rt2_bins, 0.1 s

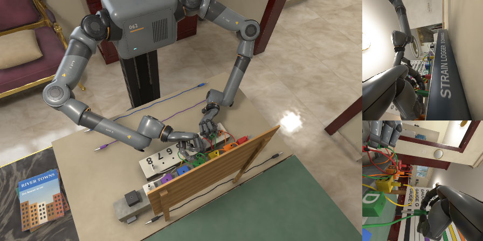R 676 -58 1069, 92 8 -39, 9 92 39, 1, tips 16 33 108, 25 55 109, 6 45 63, -14 44 56. L 573 87 919, 93 -13 -35, -8 85 -53, 0, tips 10 -34 106, 25 -56 110, 6 -45 64, -14 -43 56. Base. Camera 931 -297 1896, -44 26 -86, 47 88 3

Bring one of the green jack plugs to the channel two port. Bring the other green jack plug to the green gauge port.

0 128 130 128 128 128 128 255 128 128 128 128 128 128 128 128 128 128 128 128 128 128 129 130 129 127 244 128 130 128 128 125 128 128 128 129 128 128 129 128 128 128
